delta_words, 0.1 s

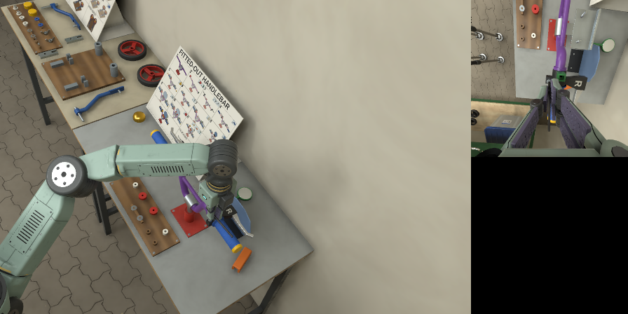R 77 1002 593, 0 100 0, 77 0 64, 4. Base. Camera 1263, 11 78 62, 99 -14 0

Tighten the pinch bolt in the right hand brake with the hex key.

R down 1 tipaway 0 close 4
